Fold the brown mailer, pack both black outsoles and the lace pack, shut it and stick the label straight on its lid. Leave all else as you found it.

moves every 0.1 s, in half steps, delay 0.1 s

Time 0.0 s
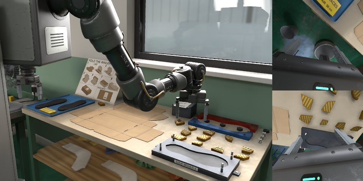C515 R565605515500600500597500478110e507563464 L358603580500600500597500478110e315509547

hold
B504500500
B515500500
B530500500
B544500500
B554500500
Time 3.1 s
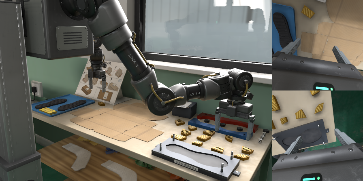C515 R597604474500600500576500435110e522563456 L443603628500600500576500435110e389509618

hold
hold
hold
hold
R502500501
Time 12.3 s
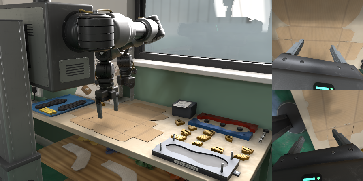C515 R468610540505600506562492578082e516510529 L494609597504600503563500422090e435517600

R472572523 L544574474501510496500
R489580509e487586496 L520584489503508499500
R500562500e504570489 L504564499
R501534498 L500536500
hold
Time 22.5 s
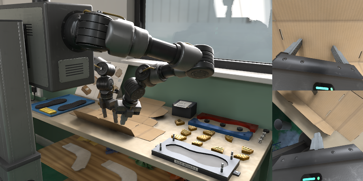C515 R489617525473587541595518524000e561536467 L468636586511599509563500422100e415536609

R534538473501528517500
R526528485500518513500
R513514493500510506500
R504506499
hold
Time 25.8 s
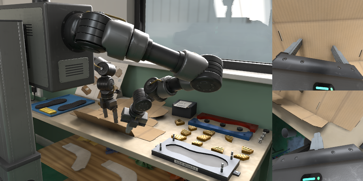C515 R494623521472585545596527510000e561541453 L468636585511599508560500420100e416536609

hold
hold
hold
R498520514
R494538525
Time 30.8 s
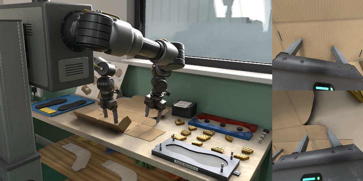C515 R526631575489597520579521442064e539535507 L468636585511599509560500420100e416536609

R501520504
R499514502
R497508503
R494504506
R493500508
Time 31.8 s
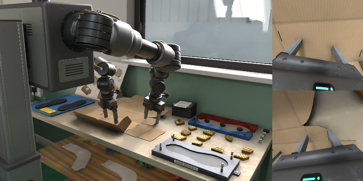C515 R524631576490598519579520442065e537535509 L468635585511599508560500420100e416536609

R479460521e501470511
R473456525503498503500
R468462528505498506500
R466470527
R468476528505500506500
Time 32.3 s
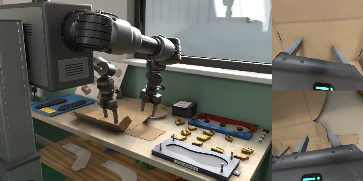C515 R518621581488597520579522443064e536529511 L468636585511599509560500420100e416536608

R468492528505500504500 L500514500
R470510524507500504500
R467516525512498508500
R468510528517498514500
R469510526518498516500
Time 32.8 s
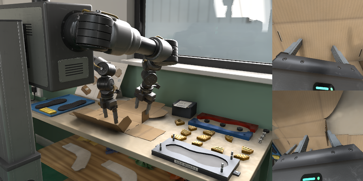C515 R510621587482594528578531446064e534532512 L468636585511599508560500420100e416536608

R470514524517496518500
R470522522516496515500
R475526521511498512500
R480530517506500508500
R486526512
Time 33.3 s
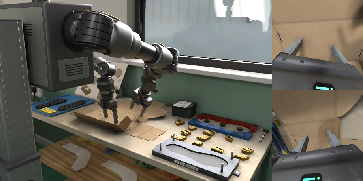C515 R503626592471588538575546452064e533540510 L468636585511599508560500420100e416536608

R494518506
R502504501
R519472487495500496500e521466498
R536442471488502492500
R550432448483502488500
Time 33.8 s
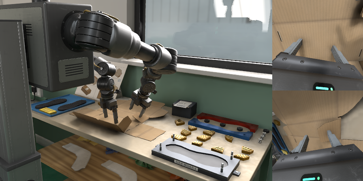C515 R505622590473590535575543450064e536535510 L468636585511599508560500420100e416536608

R552442426479502487500
R550468407477502487500
R545494395477502487500
R543514390476502488500e538482457
R546524391478500489497
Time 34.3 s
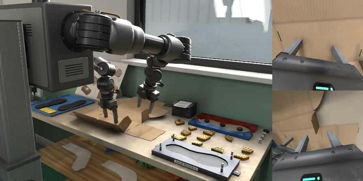C515 R517616566484597519578524442064e547526500 L468636585511599508560500420100e416536609

R555534398481500488500
R559544405483500488500
R548556425486500490500
R536562446490500493500
R522548471493500496500
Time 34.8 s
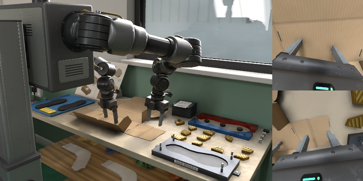C515 R528627545493600507579510440061e553530490 L468636585511599508560500420100e416536609

R512526487e498506499
R505508497
hold
hold
hold
hold
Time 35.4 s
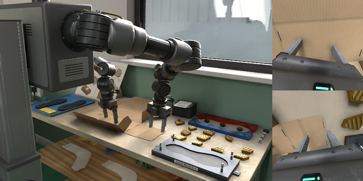C515 R530630543494600505580508440061e552531490 L468636585511599508560500420100e416536608

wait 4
R500514506
R500526508500498500500
R500528506
R501520503
R502514501
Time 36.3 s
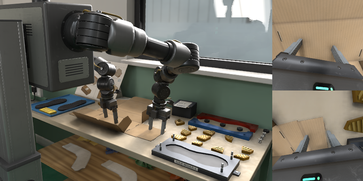C515 R530635544494600505580508441061e551534491 L468636585511599508560500420100e416536608

R499510502
R493506508
R488502513
R488496513
R488490513
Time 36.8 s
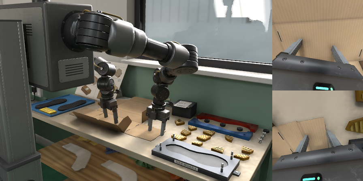C515 R529636544495600504580507440063e550535493 L468636585511599508560500420100e416536609

R486480512501498503500
R483470514
R480462517
R480460519503498505500
R474460523504498508500
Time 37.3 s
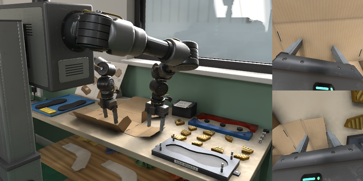C515 R527628546495600504580506440063e551530494 L468636585511599508560500420099e416536609

R469460526506498508500e501478509
R463464531508498509500e503478505
R466472527508498513500
R501494503516498522500
R539516475522500532500
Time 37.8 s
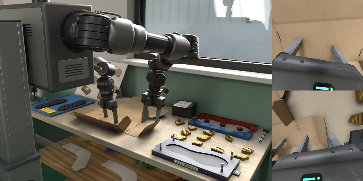C515 R522619550490599508580513441062e551526495 L468636585511599509560500420099e416536609

R556538461526500537500
R548546467526500537500
R521548488527500535500
R496540505526500531500 L503514499
R478524516517500520500
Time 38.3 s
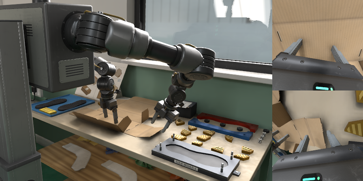C515 R530629544460586530570550449061e559538469 L468636585511599508560500420099e416536609

R473508521
R474486523501500503500e497494516
R476468522
R474462523500500500500 L503514499
R470464524497500497500
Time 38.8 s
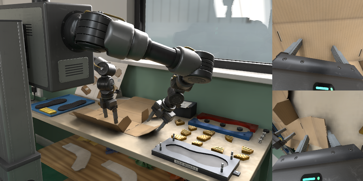C515 R524625548457584533568554450061e559538471 L468636585511599508560500420099e416536608

R468462528495500494500
R466458529495500494500
R463454531
R459450531498500499500
R453452538e491472543
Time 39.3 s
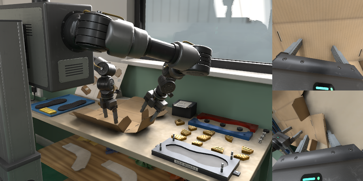C515 R515614555460587530570550448061e558533478 L468636585511599508560500420099e416536609

R447458542e485476548
R442468547
R439478548
R440492546
R445498544
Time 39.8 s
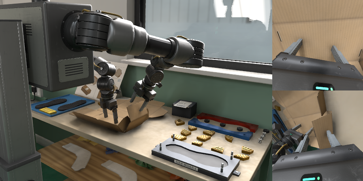C515 R500606566460587530570550448061e552529491 L468636585511599508560500420099e416536608

R466504527
R488504513
hold
hold
hold
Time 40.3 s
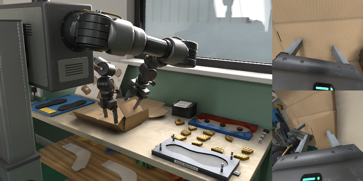C515 R496606569460587530570550449061e550530495 L468636585511599508560500420099e416536608

R502470501497500497497
R503436499494498492495e503442518
R501418496493496487500
R501430490493496483500 L496510501501500498484
R498460479496490478500 L470486508497496497500
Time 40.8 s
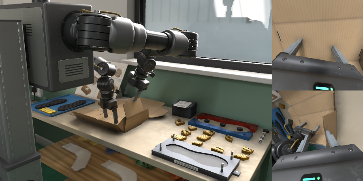C515 R496592568467591526574542448056e550518498 L468636585512599509560500420099e416536609

R496492472501486477500 L441458515495492494468e431470541
R494504477501490484500 L425432519493496487500e402450553
R492504493500496492503 L419426511493504483482
R477518512498492487500 L419428504491512482500
R462540528496486478512 L420430502491516482481
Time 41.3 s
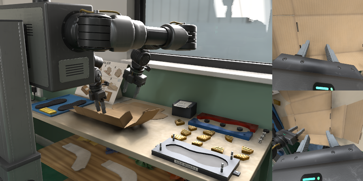C515 R494593564478595524583531454057e547515502 L451621588521598503559490420052e391527620

R453558538494482473500 L416440499489518480500
R453572538494480473512 L408454492490518478479
R458580533493480475500e410526573 L401478482493518477500
R465582531494482477509e409532564 L401500476494516477480
R470588528496484480500e410540554 L401516474494516477500
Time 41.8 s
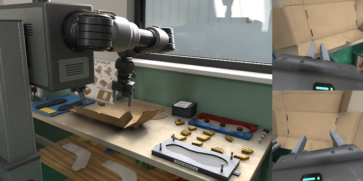C515 R483610574496599516594509468089e526520522 L427612585539592492543474413003e350524619

R473590525495486482500 L406526479494516479500
R482594517497490489500 L417540497497514482500
R491592508 L432550510498510485500
R502572501501498498500 L457542512499506489500
R504544499 L479522506500504494500
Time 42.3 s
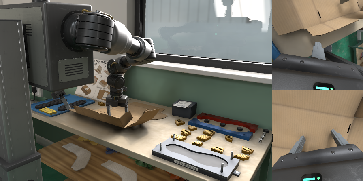C515 R479632577503599513597500475089e511534527 L408621584550585485530467410000e323526607

R503524499
R501516498 L497502501
R500514500
R500516500
hold
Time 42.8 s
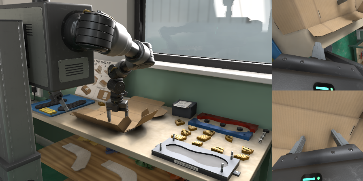C515 R479635577504599514597500476088e510536527 L407622584551585485528467410000e322526606

hold
hold
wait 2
L503500503
hold
hold
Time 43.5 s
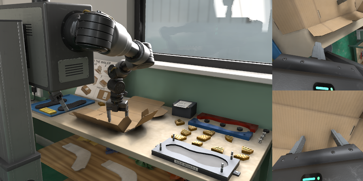C515 R479635577504599514597500476088e509536527 L408622584551585485528467410000e323526606

L501502503
hold
hold
L513520500
L525538499
R500516500 L534548498
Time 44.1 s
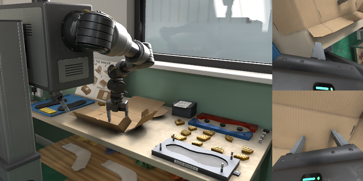C515 R479635577504599514597500476088e510536527 L410626584551585484528466410000e326529608

L534542504500498500500e545530516
L538508518496492501500
L544470535493486502500
L551456539491484503500
L555464532490484505500
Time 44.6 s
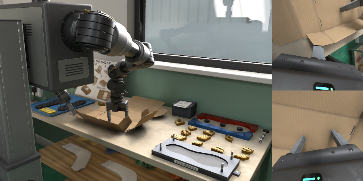C515 R479635577504599514597500476088e509536527 L420626589551585485536463414000e334531612

L561474519489484503500
L568480504489484503500
L566490489491486501500
L562502477495490503500
L552516468497494501500e557522511
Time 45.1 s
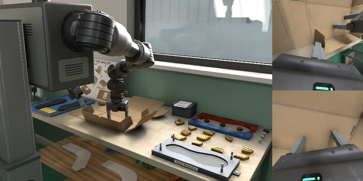C515 R479635577504599514597500476088e509536527 L435622589551585485547458422000e347533616

L543524463
L527530460
L514530460
L506522475
L499506496498500499500
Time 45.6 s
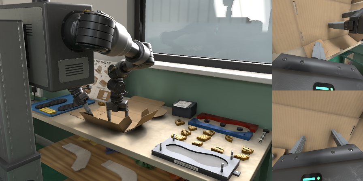C515 R479635577504599514597500476088e509536527 L441628579551585485548458423000e356540616

L487482527495496503500
L473464554492492506510
L470462577491490508508
L475472588493490508518
L485490602498492512500e497462510
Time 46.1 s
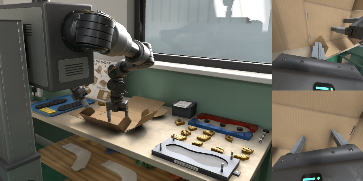C515 R479635577504599514597500476088e510536527 L436621593548586484554456428012e349531617

L496506608502492515523e523470513
L517512606502488520500
L538512600503484524522
L556510595504482528500
L564512585504484528514
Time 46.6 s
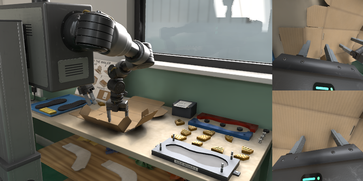C515 R479635577504599514597500476088e510536527 L441623618534594490569468435054e364527621

L562522571503486524500
L549534557503488518500
L531532537503492511500e571510493
L515520519
L508508509
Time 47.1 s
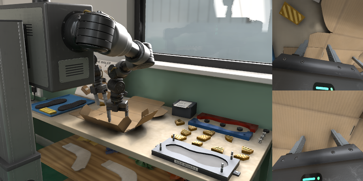C515 R479635577503599513597500476088e510536527 L451628630522597493577479440063e386528620

L503504505500500500503
hold
hold
hold
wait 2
L500516500
